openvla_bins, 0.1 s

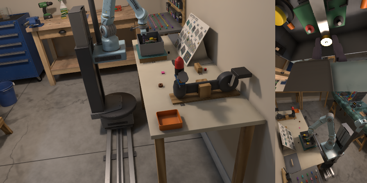R 51 -418 1786, 10 84 53, 3 53 -85, 24. Base. Camera 1539, -11 -85 -52

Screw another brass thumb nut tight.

130 128 127 132 163 149 0 128 128 128
